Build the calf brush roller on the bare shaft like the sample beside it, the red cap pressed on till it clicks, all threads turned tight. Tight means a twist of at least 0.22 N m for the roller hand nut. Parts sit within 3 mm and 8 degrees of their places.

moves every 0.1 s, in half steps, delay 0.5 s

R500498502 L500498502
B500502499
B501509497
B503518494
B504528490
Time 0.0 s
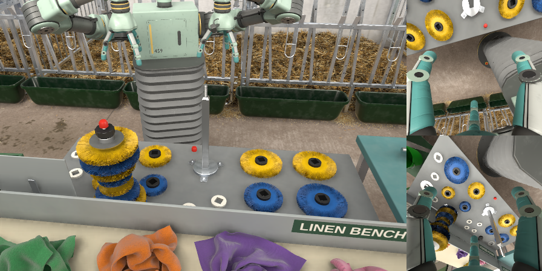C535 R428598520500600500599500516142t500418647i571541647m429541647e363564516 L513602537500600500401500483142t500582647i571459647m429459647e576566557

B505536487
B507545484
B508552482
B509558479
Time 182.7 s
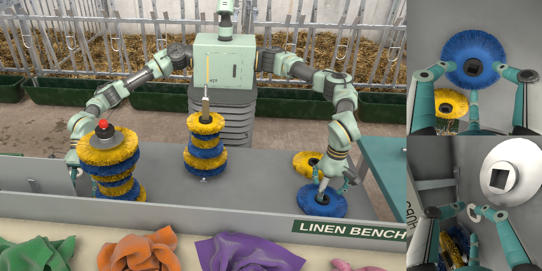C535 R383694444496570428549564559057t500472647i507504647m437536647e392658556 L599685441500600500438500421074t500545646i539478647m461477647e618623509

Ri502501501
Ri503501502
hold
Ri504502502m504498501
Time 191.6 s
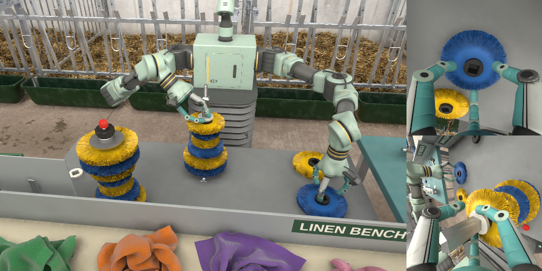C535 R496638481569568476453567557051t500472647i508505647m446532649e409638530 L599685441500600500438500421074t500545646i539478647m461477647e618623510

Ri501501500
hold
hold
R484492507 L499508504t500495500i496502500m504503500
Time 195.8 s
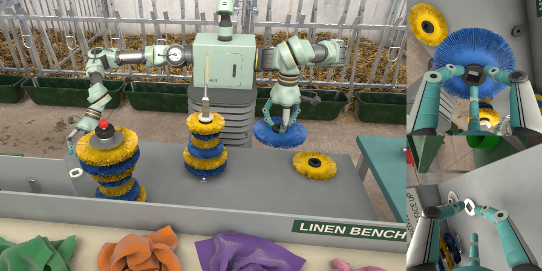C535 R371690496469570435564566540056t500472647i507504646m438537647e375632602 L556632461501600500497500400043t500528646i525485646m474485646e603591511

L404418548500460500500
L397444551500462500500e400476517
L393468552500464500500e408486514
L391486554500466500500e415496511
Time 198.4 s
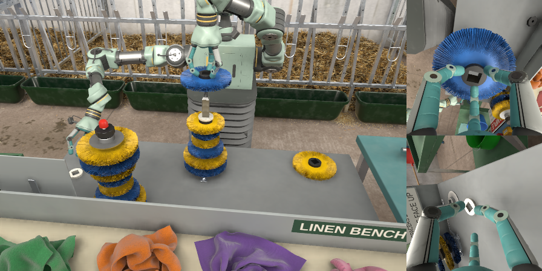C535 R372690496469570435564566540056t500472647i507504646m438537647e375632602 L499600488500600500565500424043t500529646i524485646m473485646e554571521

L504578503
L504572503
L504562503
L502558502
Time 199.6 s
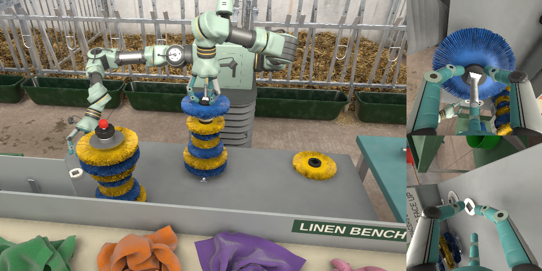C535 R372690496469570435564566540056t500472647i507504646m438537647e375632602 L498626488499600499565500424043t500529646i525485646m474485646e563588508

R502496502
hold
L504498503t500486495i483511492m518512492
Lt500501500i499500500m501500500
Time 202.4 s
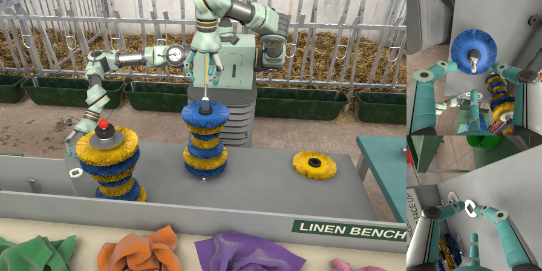C535 R370691493470570435565565540056t500472647i507504646m438537647e375635599 L498604488499600499565500424073t500545646i538478646m461478646e556573518

hold
hold
Ri500501501
hold
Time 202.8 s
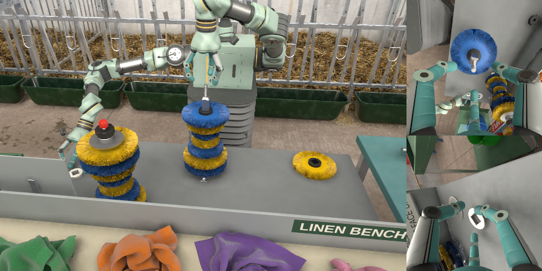C535 R366696484471570434566564539056t500472647i507504646m438537647e376644593 L498604487499600499565500424073t500545646i538478646m461478646e556573518

Ri500502501
R502498500i501504501m504497501
Ri502505502
Rm504497501
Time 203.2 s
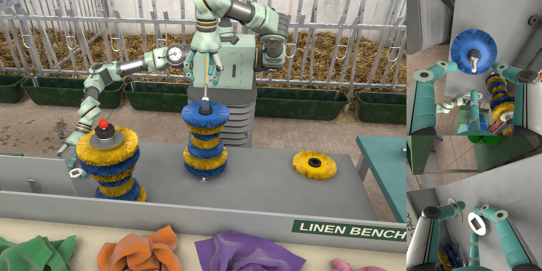C535 R365699483471570434566564539056t500472647i506503646m438537647e377647591 L498604488499600499565500424073t500545646i538478646m461478646e556573518

Rm504497501
Rm504498501
Rm505498501
Ri502504501m505498501
Rm505498501
hold
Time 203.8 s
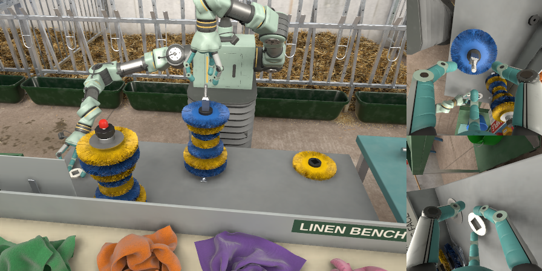C535 R365699483471569434566564539052t500472647i506503646m441534648e377647591 L498604488499600499565500424073t500545646i538478646m461478646e556573518

Rm504498501
Ri502504502
hold
hold
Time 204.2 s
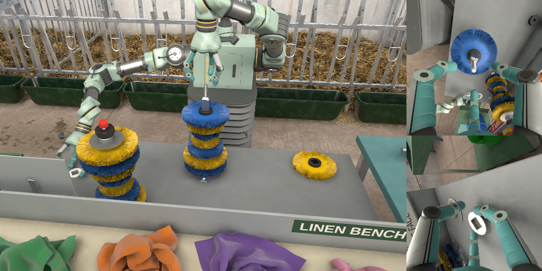C535 R365698482471569434566564539050t500472647i506503646m445532649e377647591 L498604488499600499565500424073t500545646i538478646m461478646e556573518

R502500502503500505500 L516502503
R502500500504500509500 L532510504500498500500
R504500501504500511500 L560532505500494500500
R504496501m503500500 L585556503500488500500
R502482502502500502500m503501500 L605574503500486500500
R504464503 L617584505502484500500
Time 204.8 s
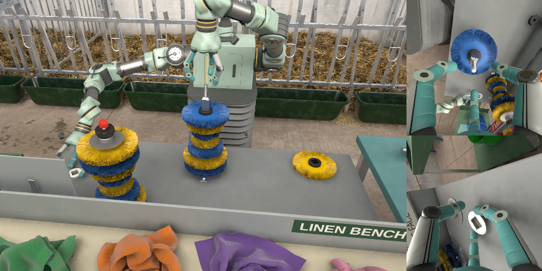C535 R365698482471569434566564539049t500472647i507503646m446531650e377647591 L498604488499600499565500424073t500545646i538478646m461478646e556573518

R512432502500498500500 L623588508502484500500
R528404503500494500500i498501499m501499500 L624590510502484500500
R557390502500488500500i498500499 L625590508500484500500e627584484
R583390503500482500500 L625590506500484500500e621586493
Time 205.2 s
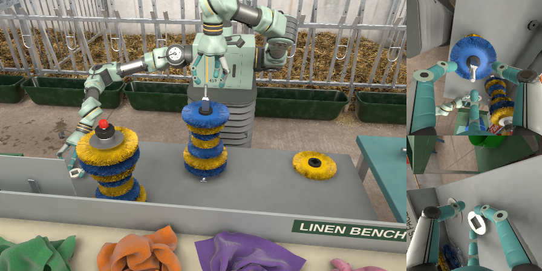C535 R365698482469569435564566540050t500472647i507504647m445529650e377647590 L505608488499600499567500425073t500545646i538478646m461478646e565576515

R601394504500480500500 L623590506500482498500
R611398504500478500500 L623590506500482498500
R615398504500476500500 L623590506500484498500
R617398503500476500500 L623590506500484500500
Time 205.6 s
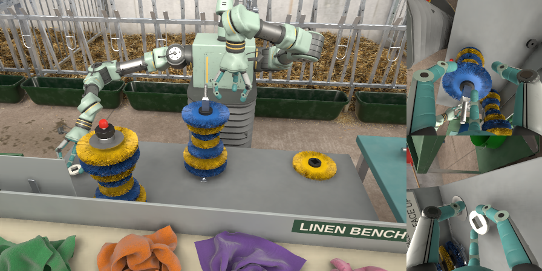C535 R366691482469570435564566540052t500472647i509507648m446531649e376644591 L523621488499600499573500432074t500545646i538478646m461478646e587587509

R617398503500476500500 L623590506502484500500
R615400502500476500500 L623590506500484500500
R615400502500476500500 L623588506502484498500
R615400504500476500500 L623588506500484498500
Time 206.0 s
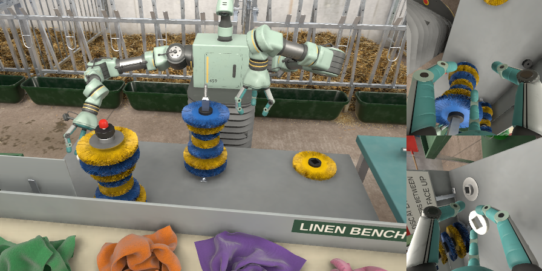C535 R380675483476570432559566546051t500472647i509507648m446530649e376640590 L542636489499600499579500439074t500545646i538478646m461478646e606600508

R615400504500476500500 L623588506500482498500
R615400504500476500500 L623590506500482500500
R615400504500476500500 L623590506500482500500
R615400502500476500500 L623590506500484500500
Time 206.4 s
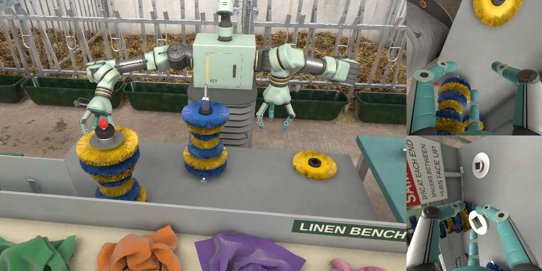C535 R398659483485570430553566554051t500472647i509507648m446530649e377639584 L561650489499600500584500446074t500545646i538478646m461478646e624612515

R615398502500476500500 L619586507500484500500
R615400502500476500500 L611582506500486500500
R615400504500476500500 L591566504500488498500
R615400504500478500500 L570550504500490498500
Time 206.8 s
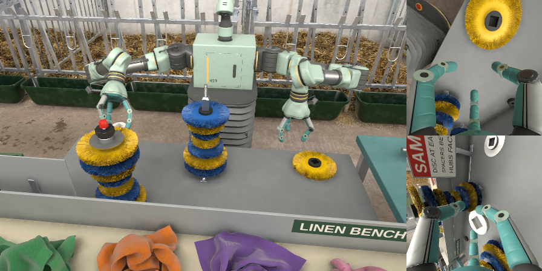C535 R416644483494570429546566560051t500472647i509507648m446530649e380636571 L580664490500600500589500454074t500545646i538478646m461478646e639621525

R615400504500476498500 L542528503
R613404504500476498500
R617412505500476498500 L506502503498500500500
R619422505498476500500
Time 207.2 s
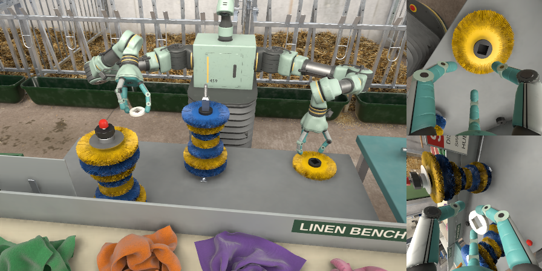C535 R435629483503570428537566565051t500472647i509507648m446530649e386628557 L599679490499600500592501462074t500545646i538478646m461478646e650629538

R625440508498478500500
R626458508498478500500
R624478510500478500500
R618492509500480500500
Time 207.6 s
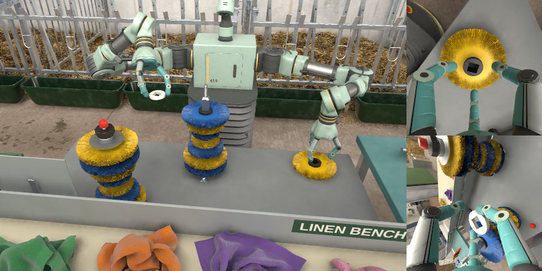C535 R453614483512570430529565570051t500472647i509507648m446530649e395616544 L608685491500600501594500466074t500545646i538478646m461478646e653631544

R600500508500484500500
R578502508500488498500
R546500506498492498500
R521500506 L498496502
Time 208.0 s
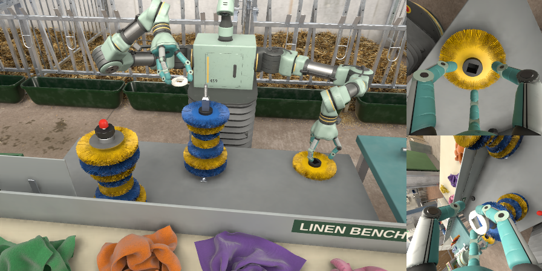C535 R472603484521570431520566573051t500472647i509507648m446530649e407606535 L608686491500600500594500466074t500545646i538478646m461478646e653631544

hold
hold
hold
hold
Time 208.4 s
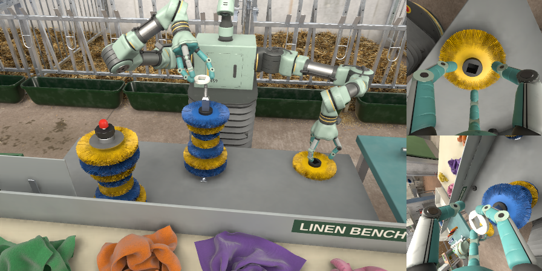C535 R490603485527570434513566574051t500472647i509507648m446530649e418603527 L608686491500600500594500466074t500545646i538478646m461478646e653631544

hold
L498496502
R496498501 L494496501
hold
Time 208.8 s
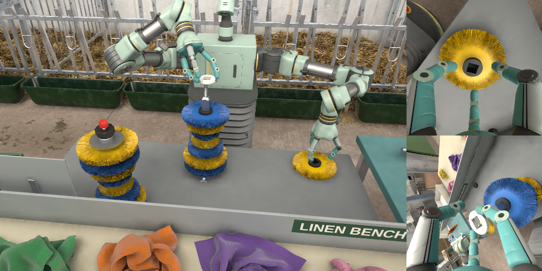C535 R493603485529569434512566574051t500472647i509507648m446530649e419603526 L608685491500600500594500466074t500545646i538478646m461478646e653631544

hold
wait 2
R495500503497496504500
R494508501495492507500
R494530501495490507500
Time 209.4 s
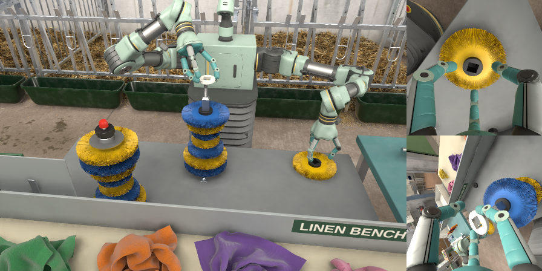C535 R493603485529569434512566574051t500472647i509507648m446530649e419603526 L608685491500600500594500466074t500545646i538478646m461478646e653631544

R494554501495492507500
R496572501
R496576501e487566492
R497566504
R499554504
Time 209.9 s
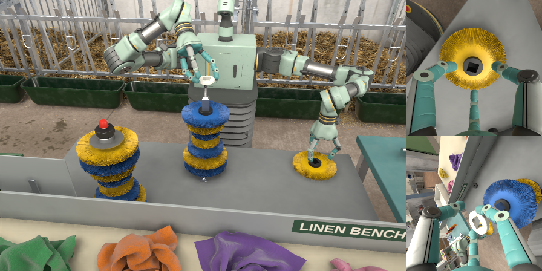C535 R492604485529569434509567574051t500472647i509507648m446530649e419604526 L608685491500600500594500466074t500545646i538478646m461478646e653631544

R499550504
R500552502
R498554502
R498548502
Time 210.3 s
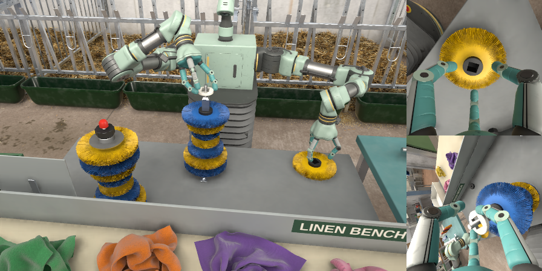C535 R492615485529568433505569572051t500472647i509507648m446530649e416611526 L607685490500600500594500466074t500545646i538478646m461478646e653631544

R497532504e491522504
hold
hold
hold
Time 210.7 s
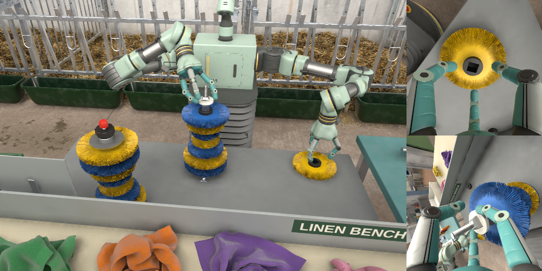C535 R492623485529568433505569572051t500472647i509507648m446530649e415618525 L608685491500600500594500466074t500545646i538478646m461478646e653631544

hold
Ri497496498m497502500
Ri498495498m496503499
Ri498495498m496503499
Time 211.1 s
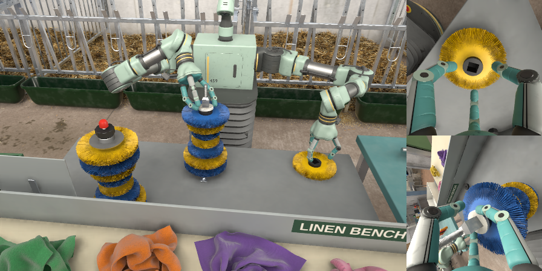C535 R492629485529569433505569573051t500472647i508506648m445530649e414622526 L608686491500600500594500466074t500545646i538478646m461478646e653631544

Ri499499500m496503499
Ri500501500m496503499
Ri500502501m496503499
hold
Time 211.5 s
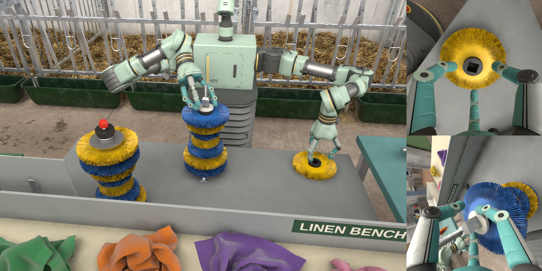C535 R492629485529569433505569573051t500472647i508505647m444531649e414622526 L608685491500600500594500466074t500545646i538478646m461478646e653631544

Rm498502499
Rm499501499
hold
hold
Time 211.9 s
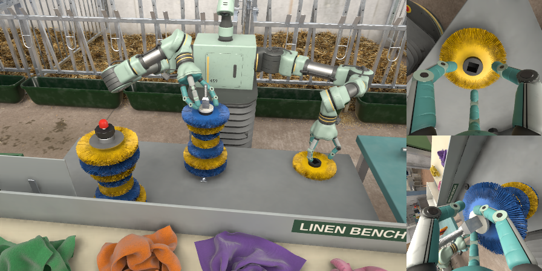C535 R492629485529569433505569573054t500472647i506503646m439535648e414622526 L608685491500600500594500466074t500545646i538478646m461478646e653631544

R491494517 L497508504t500495500i496502500m504502500
R483486536 L497518506
R470468564 L497534508t500495500i496502500m504502500
R455454583 L496542509t500495500i496502500m504502500
R426452574500508500500 L497542508t500495500i496502500m504502500
R396462548500514500500 L497536506500498500500t500495500i496502500m504502500
R370482511500522498500 Lt500496500i496502500m504502500
R356496484500526498500 L498510502t500496500i496502500m504503500
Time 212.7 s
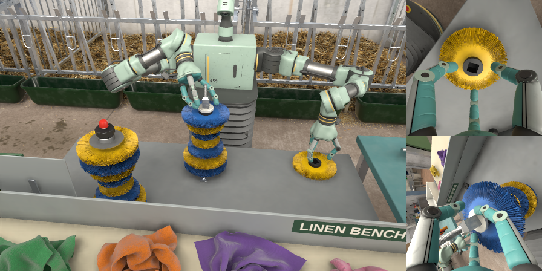C535 R491628486529569433505569573056t500472647i507504647m437536647e413621526 L607687491500600500594500466068t500541646i536479646m463479647e653631544

R353506470500528498500 Lt500496500i496502500m504503500
R354510464500530500500 L500500502t500496500i496502500m504503500
R354514462500530500500 Lt500501500i497502500m504502500
R356520462500530500500 Li497503500m504502500
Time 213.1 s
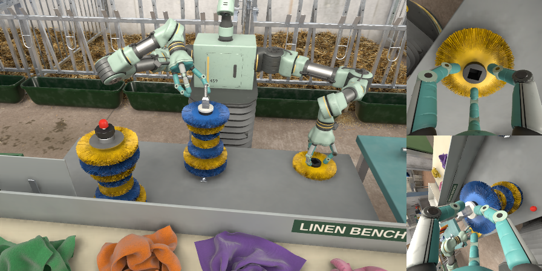C535 R482622497527568432507569572056t500472647i507504647m437536647e405616533 L607693492500600500594500466058t500536646i532481646m467481647e653634545

R356530462500532500500 Li499501500m504502500
R360542463500532500500 Lt500494498i494504498m506504498
R364554464500532500500 Lt500482494i480511491m520511491
R370566465500532498500 L500498502t500472489i469517482m531517482
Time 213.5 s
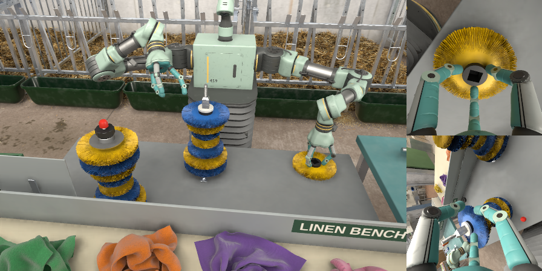C535 R459622494518568429518568571056t500472647i507504647m437536647e392620547 L607695491500600500594500466049t500532647i527484646m471483646e653635545

R378578468500532498500 L500482502t500471487i466519479m533519479
R383588471500532498500 L498464502
R391598472500530500500 L492432501500498500500
R395604473500530500500 L482408501500494500500m533520479
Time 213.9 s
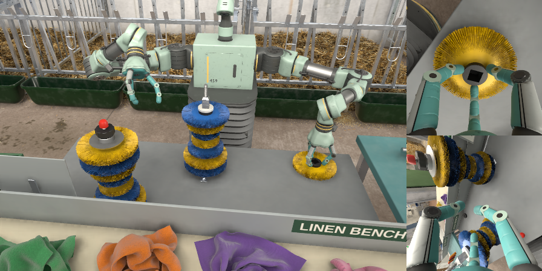C535 R437626487506568427530568567056t500472647i507504647m437536647e384626560 L607695491500600500594500466047t500533646i527485646m474485646e653635545

R399608474500530500500 L459390501500488500500
R401610474500530500500 L439384499500482500500
R401610474500530500500 L423382498500476500500
R401610474500530500500 L413384499500472500500
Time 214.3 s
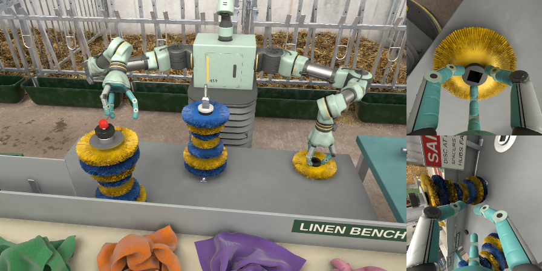C535 R417638481495569428542567561056t500472647i507504647m437536647e380632570 L607693492500600500594500466043t500530646i524486646m475485646e653634544

R403610474500530500500 L409384498500470500500
R405610475500528500500 L409384500500470500500
R407608475500528500500 L409384498500470500500
R410600478500526500500 L411384500500470500500
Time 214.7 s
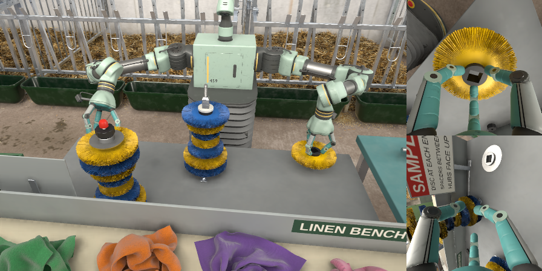C535 R400655477484569430551567554056t500472647i507504647m437536647e378638576 L602679491500600500596500471043t500530646i524485646m475485646e651629541

R428582481500522500500 L409384500500470500500
R445560488500518500500 L411384500500470500500e419414451
R469536492 L409384500500470500500e416406461
L411386500500472500500e414400470
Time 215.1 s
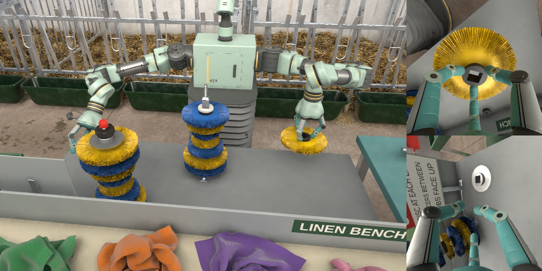C535 R385672472473569433559567545056t500472647i507504647m437536647e379645578 L588661491500600500599500486043t500530646i524485646m475485646e643621530

R496504501 L411386500500472500500e410398480
L411386498500470500500e408394490
L411384498500470502500e403394497
L409384498500470502500e399394506
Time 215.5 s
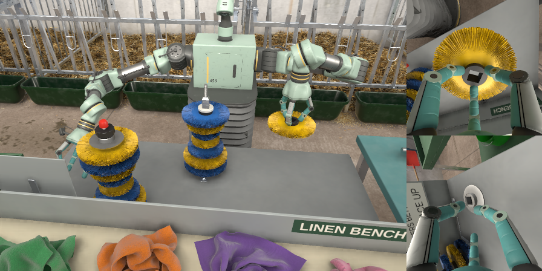C535 R372687469465570438565566538056t500472647i507504647m437536647e381651575 L574643490500600500600500502043t500530646i524485646m475485646e632610521

L407388500498470502500e392402511
L403394499498470500500e386410514
L396410500498470500500e379420515
L391428499500470500500e374436512
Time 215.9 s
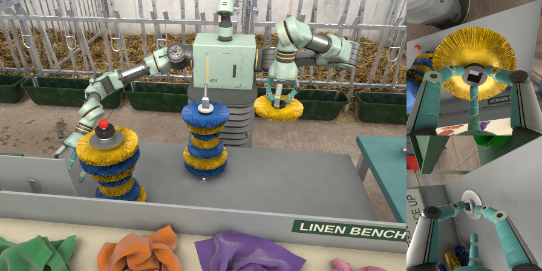C535 R369689469463570438566566536056t500472647i507504647m437536647e381652575 L560626490501600501598499518043t500530646i524485646m475485646e618594517

L385452498500470500500e373458506
L380472499500472502500e372478499
L380488499498474502500e375494496
L380496499498476502500
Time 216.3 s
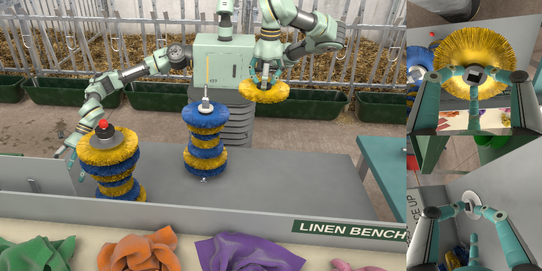C535 R369689469463570438566566536056t500472647i507504647m437536647e381652575 L545608489500600500594500534043t500530646i524485646m475485646e602578518

L384502500498476500500
L391504499500476500500
L407504500500480500500
L429502499500484502500
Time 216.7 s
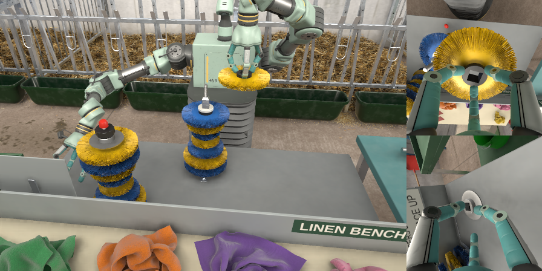C535 R369689469463570438566566536056t500472647i507504647m437536647e381652575 L527599489501600501587499549043t500530646i524485646m475485646e583569520

L457500500
hold
hold
hold
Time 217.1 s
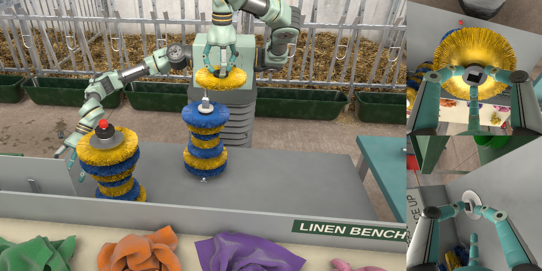C535 R369689469463570438566566536056t500472647i507504647m437536647e381652575 L508599488501600501580499560043t500530646i524485646m475485646e563569520

hold
hold
hold
hold
